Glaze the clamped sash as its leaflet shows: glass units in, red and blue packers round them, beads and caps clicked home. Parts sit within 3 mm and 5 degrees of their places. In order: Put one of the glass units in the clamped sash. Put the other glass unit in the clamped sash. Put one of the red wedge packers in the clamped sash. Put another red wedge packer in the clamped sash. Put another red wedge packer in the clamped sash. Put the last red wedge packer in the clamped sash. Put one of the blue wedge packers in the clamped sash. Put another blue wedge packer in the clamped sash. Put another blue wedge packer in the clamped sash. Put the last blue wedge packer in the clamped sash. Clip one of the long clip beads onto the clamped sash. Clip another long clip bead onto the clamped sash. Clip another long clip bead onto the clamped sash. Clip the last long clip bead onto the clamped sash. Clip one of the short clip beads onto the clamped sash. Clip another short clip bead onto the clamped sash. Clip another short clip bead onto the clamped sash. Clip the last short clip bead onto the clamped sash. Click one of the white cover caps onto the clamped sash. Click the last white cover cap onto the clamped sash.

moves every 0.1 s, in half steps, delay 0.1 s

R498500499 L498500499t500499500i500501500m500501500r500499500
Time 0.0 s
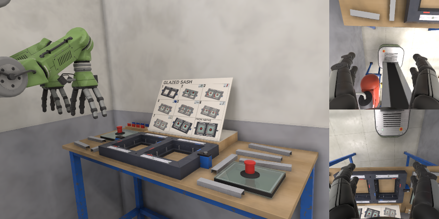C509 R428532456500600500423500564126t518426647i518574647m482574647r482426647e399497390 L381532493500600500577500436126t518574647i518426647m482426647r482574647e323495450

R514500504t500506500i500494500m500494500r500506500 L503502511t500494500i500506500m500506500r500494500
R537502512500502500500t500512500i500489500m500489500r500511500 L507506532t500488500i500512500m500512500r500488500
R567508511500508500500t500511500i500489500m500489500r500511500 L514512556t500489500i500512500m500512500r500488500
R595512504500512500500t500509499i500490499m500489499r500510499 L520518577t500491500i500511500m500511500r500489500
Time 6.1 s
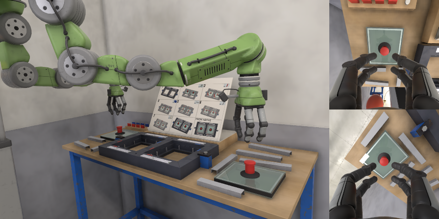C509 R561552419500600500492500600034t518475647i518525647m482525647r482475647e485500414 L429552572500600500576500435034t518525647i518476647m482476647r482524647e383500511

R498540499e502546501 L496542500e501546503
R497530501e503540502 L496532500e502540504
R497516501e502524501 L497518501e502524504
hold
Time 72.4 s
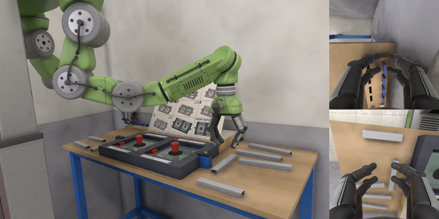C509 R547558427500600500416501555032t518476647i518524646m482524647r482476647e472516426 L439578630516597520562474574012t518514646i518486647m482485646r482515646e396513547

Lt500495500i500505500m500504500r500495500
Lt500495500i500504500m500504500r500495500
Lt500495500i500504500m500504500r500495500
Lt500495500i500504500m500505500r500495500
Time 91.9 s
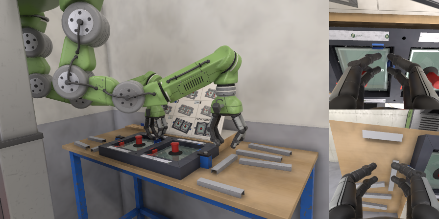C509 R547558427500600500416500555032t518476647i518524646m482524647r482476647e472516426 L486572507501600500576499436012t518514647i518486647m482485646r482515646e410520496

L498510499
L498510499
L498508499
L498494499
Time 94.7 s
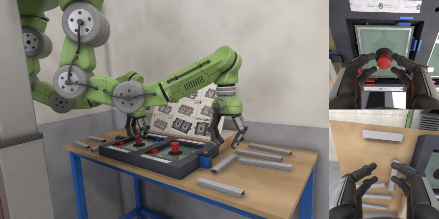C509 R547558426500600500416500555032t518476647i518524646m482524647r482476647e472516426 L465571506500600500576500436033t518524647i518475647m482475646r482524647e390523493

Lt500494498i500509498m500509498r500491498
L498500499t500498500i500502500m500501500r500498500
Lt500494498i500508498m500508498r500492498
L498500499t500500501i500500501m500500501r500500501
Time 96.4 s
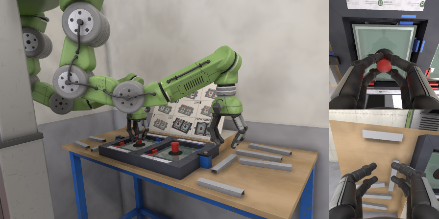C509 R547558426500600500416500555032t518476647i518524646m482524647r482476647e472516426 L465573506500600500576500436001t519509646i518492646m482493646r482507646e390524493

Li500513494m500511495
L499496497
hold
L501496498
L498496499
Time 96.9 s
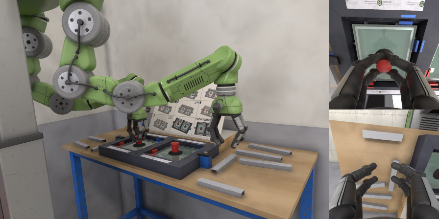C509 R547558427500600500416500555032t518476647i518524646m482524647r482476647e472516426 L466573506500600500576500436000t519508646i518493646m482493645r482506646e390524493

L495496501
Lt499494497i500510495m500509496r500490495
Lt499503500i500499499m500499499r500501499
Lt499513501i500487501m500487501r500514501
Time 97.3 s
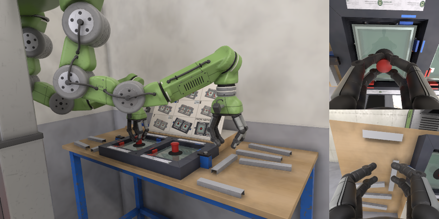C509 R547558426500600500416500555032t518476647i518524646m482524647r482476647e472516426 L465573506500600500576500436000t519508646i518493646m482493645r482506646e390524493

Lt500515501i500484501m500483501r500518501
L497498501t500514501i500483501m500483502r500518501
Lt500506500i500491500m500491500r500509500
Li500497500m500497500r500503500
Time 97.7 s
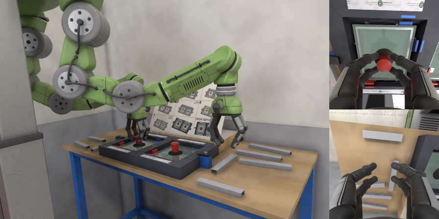C509 R547558426500600500416500555032t518476647i518524646m482524647r482476647e472516426 L465572506501600500576500436028t519523647i518479647m482478646r482521647e390524493

Lt500499500
Lm500501500
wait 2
L498486499
L498474499
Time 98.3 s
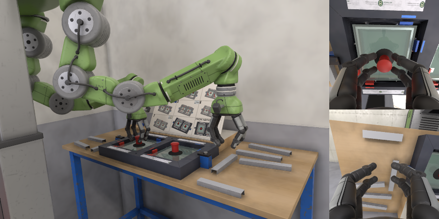C509 R547558426500600500416500555032t518476647i518524646m482524647r482476647e472516426 L465573506501600500576500436032t518524647i518476647m482476646r482525647e390524493

L497464501
L494464506t500497500i500503500m500502500r500497500
L494472531500494500500t500495500i500505500m500504500r500495500
L492486565498486499500t500495500i500505500m500504500
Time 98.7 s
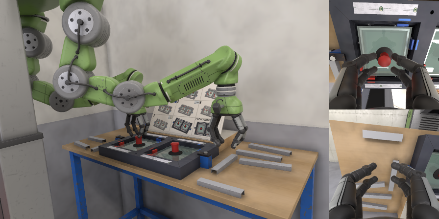C509 R547558426500600500416500555032t518476647i518524646m482524647r482476647e472516426 L465566506501600500576499436031t518523647i518476647m482476646r482524647e391521493

L490496596498472496500t500495500i500505500m500504500r500495500
L487502618496458495500t500496500i500505500m500504500r500495500
L484504627497446494500t500499500i500501500m500502500r500499500
L483506629498442492500t500495498i500506498m500506498r500494498
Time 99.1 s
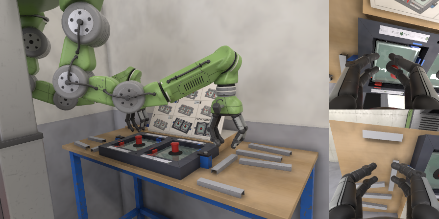C509 R547558426500600500416500555032t518476647i518524646m482524647r482476647e472516426 L464565525503600498588496452019t518517647i518482647m482481646r482518647e392521499

L486506628501440491500t500499500i500501500m500501500r500498500
L486506628501440491500t500497499i500505499m500504499r500496499
L486506628501440491500t500493498i500510497m500510497r500490497
L485506630503438490500t500501501i500499501m500500501r500501501
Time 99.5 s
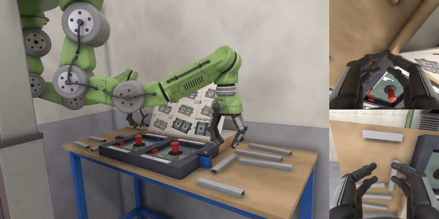C509 R547558426500600500416500555032t518476647i518524646m482524647r482476647e472516426 L461566553510600499599490494013t518514646i518485646m482484646r482515646e395523509

L485504630505438491500i500496501
L486504628505438491500
L487506626505440491500t500502500
L485506625507440492500r500501500
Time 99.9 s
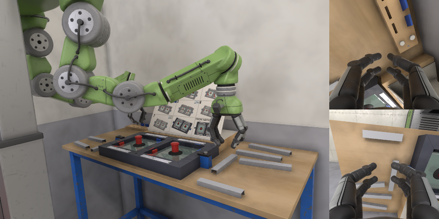C509 R547558427500600500416500555032t518476647i518524646m482524647r482476647e472516426 L458568581515599505591485539013t518514647i518485646m482485646r482515647e398522522

L486506619508446493500
L490508610508454493500
L493510584506470494500
L494510559504484498500
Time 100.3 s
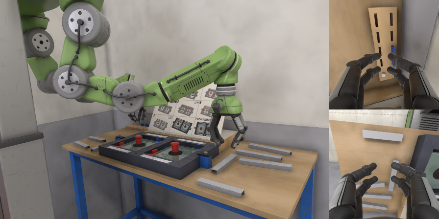C509 R547558427500600500416500555032t518476647i518524646m482524647r482476647e472516426 L455570607515598514568479570015t518515646i518484646m482485647r482515647e401518535

L497508529
L499502506503498499500
hold
hold
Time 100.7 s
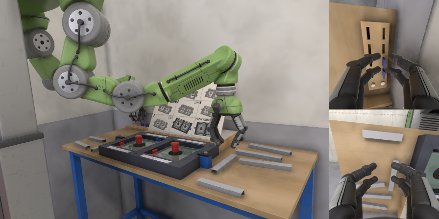C509 R547558427500600500416501555032t518476647i518524646m482524647r482476647e472516426 L454572616515598516563478575015t518515646i518484646m482485647r482516647e402515540

hold
hold
hold
L500498500
hold
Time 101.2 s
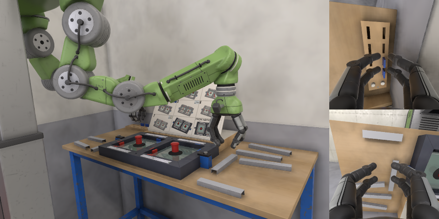C509 R547558427500600500416500555032t518476647i518524646m482524647r482476647e472516426 L454572615515597517563477574015t518515646i518484646m482485647r482516647e402515540

hold
hold
L500516500
L502532504
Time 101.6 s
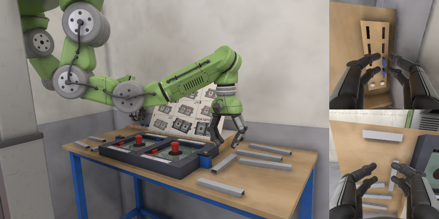C509 R547558427500600500416500555032t518476647i518524646m482524647r482476647e472516426 L454572616515597517563477574015t518515646i518484646m482485647r482516647e402515540

L502532504
L502524504
L499512502
L498502499
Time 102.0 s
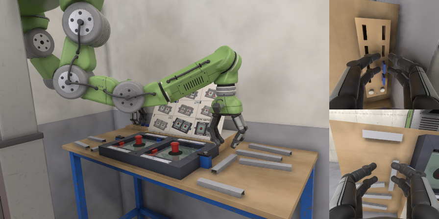C509 R547558427500600500416500555032t518476647i518524646m482524647r482476647e472516426 L455578617515597517563478574015t518515646i518484646m482485647r482516647e403515541

hold
Lt500497500i500502500m500503500r500497500
Lt500495500i500504500m500505500r500495500
Li500504500m500505500r500495500
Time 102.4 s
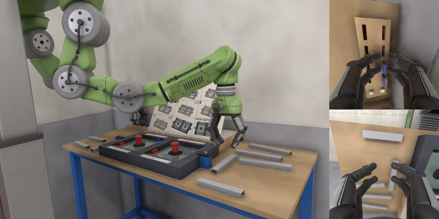C509 R547558426500600500416500555032t518476647i518524646m482524647r482476647e472516426 L455578616515597517563477574013t518514646i518485646m482486647r482514647e403516541

Lt500495500i500505500m500505500r500495500
Lt500495500i500505500m500505500r500495500
Lt500495500i500505500m500505500r500495500
Lt500496500i500505500m500501500r500499500
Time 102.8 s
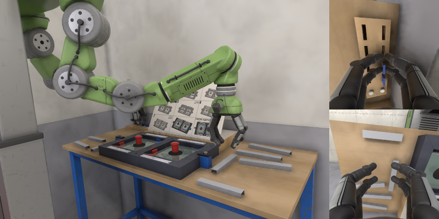C509 R547558427500600500416500555032t518476647i518524646m482524647r482476647e472516426 L455578617515597517563477574000t518507647i518491647m482491647r482510647e403516541

Lt500499500i500501500m500503499r500497499
Lt500497498i500505497m500508496r500492496
Lm500507497r500493497
Lt500494496i500510495m500512494r500488494
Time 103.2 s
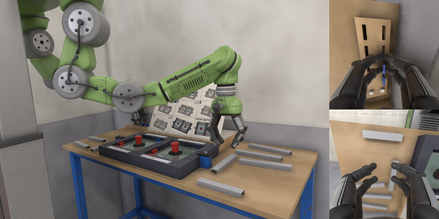C509 R547558427500600500416500555032t518476647i518524646m482524647r482476647e472516426 L455578616515597517563477574000t518506646i518493646m482491647r482509647e403516541

Lt500498499i500504499m500507498r500494498
Lr500494498
Li500503499m500506498
L497498498
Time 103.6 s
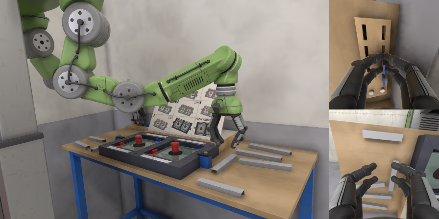C509 R547558427500600500416500555032t518476647i518524646m482524647r482476647e472516426 L455578616515597517563477574000t518506646i518493646m482491647r482509647e403516541

hold
hold
hold
L498492499
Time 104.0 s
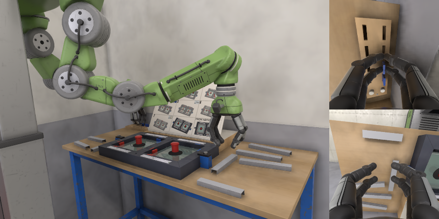C509 R547558427500600500416500555032t518476647i518524646m482524647r482476647e472516426 L455578616515597517563477574000t518506646i518493646m482491647r482509647e403516541

L497484498
L497476498
L497472494
L497466477
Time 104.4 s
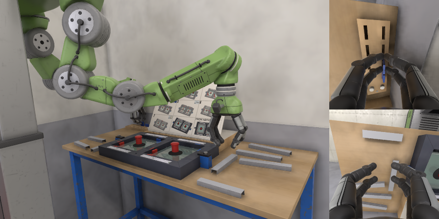C509 R547558427500600500416500555032t518476647i518524646m482524647r482476647e472516426 L455575616515597517563477574000t518506646i518493646m482491647r482509647e403516541

L498464455499500502500
L500474424
L502486397498500503500
L501494383495500504500
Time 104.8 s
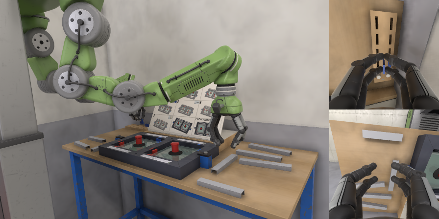C509 R547558427500600500416500555032t518476647i518524646m482524647r482476647e472516426 L455569604514597517563478574000t518506646i518493646m482491647r482509647e401519534

L501494378493500505500
L499494377492500507500
L498494379491500508500
L499494377488500509500
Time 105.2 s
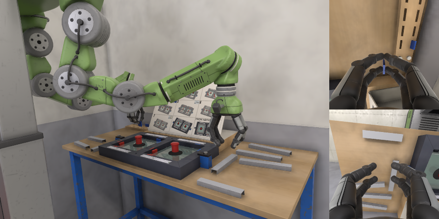C509 R547558426500600500416500555032t518476647i518524646m482524647r482476647e472516426 L456567578511598514563482575000t518506646i518493646m482491647r482509647e397525518

L502494376488500509500
L515492379489500507500
L531492382491500508500
L550494390491500508500
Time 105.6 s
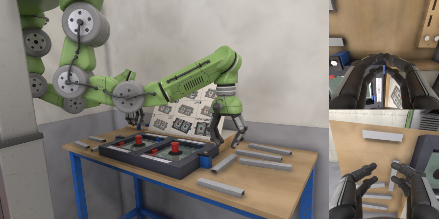C509 R547558426500600500416500555032t518476647i518524646m482524647r482476647e472516426 L458566552506600507564491576000t518506646i518493646m482491647r482509647e394527507

L562496397489500507500
L568494407
L564494417494500503500
L552494433
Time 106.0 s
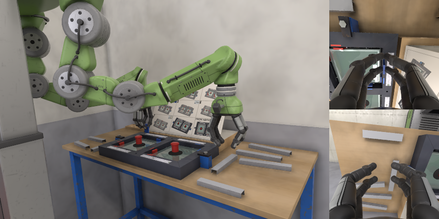C509 R547558427500600500416500555032t518476647i518524646m482524647r482476647e472516426 L472565531501600502564498577000t518506646i518493646m482491647r482509647e401524503

L535494451497500501500
L518496473
hold
hold
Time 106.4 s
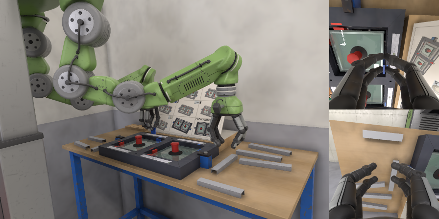C509 R547558426500600500416500555032t518476647i518524646m482524647r482476647e472516426 L479564523499600501564500577000t518506646i518493646m482491647r482509647e408522501

L497498501
hold
B500495500
B500485500
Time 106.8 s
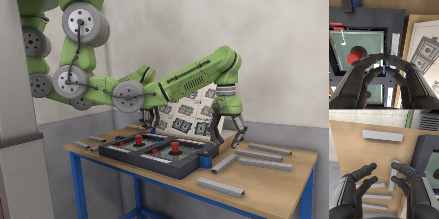C509 R547558426500600500416500555032t518476647i518524646m482524647r482476647e472516426 L479564523500600500564500577000t518506646i518493646m482491647r482509647e408522501

B501474500
B501465500
B500457500
B500450499
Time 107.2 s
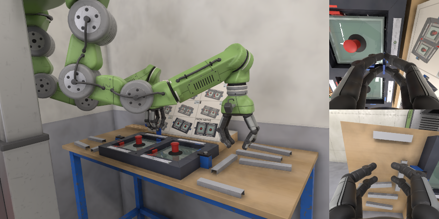C509 R556557419501600500416501555032t518476647i518524646m482524647r482476647e480516420 L488564515500600500564500577000t518506646i518493646m482491647r482509647e415522495

B501446499
B501445500
B500445500
B500448499
